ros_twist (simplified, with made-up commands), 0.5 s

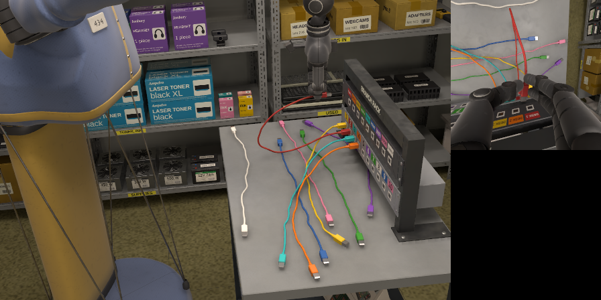R 741 57 201, -1 15 -99, -12 98 15, 3, tips 0 -16 176, 15 5 177, -15 15 179. Base. Camera 883 -1335 802, -26 83 -49, 96 25 -7

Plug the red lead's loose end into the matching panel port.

twist: {linear: {x: 0.063, y: 0.031, z: -0.059}, angular: {x: 0.06, y: 0.01, z: 0.39}}
gripper: {position: 0.000}
thumb: {thumb_x: 0.000, thumb_y: 0.000, thumb_z: 0.000}
index: {index_x: 0.000, index_y: 0.000, index_z: 0.000}
middle: {middle_x: 0.000, middle_y: 0.000, middle_z: 0.000}
cmd_vel: {linear: {x: 0.000, y: 0.000}, angular: {z: 0.000}}
